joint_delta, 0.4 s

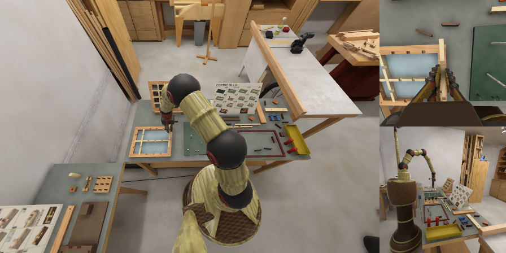R joints -22 32 36 84 6 27 28, 566 232 956, 0 5 -100, -19 -98 -5, 11. Torso joints 410. Base. Camera 44 180 1884, 48 -11 -87, -22 -98 0

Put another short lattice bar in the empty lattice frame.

R452530506471584486473489 B500500500
